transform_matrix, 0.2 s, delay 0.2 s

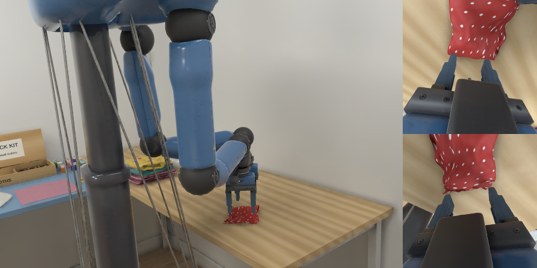R 310 -19 854, 0 0 -100, 84 -54 -1, 68. L 382 64 854, 0 1 -100, -79 62 0, 49. Base. Camera -304 -1041 1368, 42 88 -20, 89 -44 -7
right matrix: 0.543 0.840 -0.005 0.310 0.840 -0.543 0.004 -0.019 0.001 -0.006 -1.000 0.854; gripper: 0.068
left matrix: -0.617 -0.787 0.000 0.382 -0.787 0.617 0.006 0.064 -0.005 0.004 -1.000 0.854; gripper: 0.049
base: 0.000 0.000 0.000

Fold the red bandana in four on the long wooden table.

right matrix: 0.556 0.831 -0.001 0.312 0.831 -0.556 -0.004 -0.019 -0.004 0.001 -1.000 0.840; gripper: 0.071
left matrix: -0.610 -0.792 0.006 0.384 -0.792 0.610 -0.001 0.062 -0.003 -0.005 -1.000 0.839
